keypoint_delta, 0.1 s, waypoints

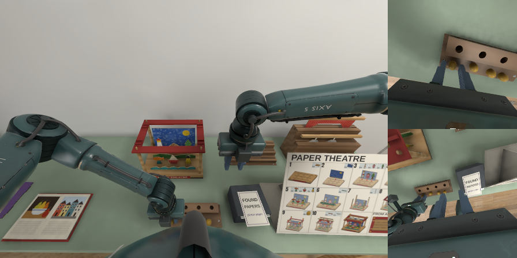R 122 384 267, 0 100 0, 100 0 0, 30. L -85 597 184, 0 100 0, 100 0 0, 30. Base. Head 0 41. Camera 627, 0 66 75, 100 0 0

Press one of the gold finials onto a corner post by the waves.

R499501500501499501501499501 L501509500498500500498500500 B500500500 E503497
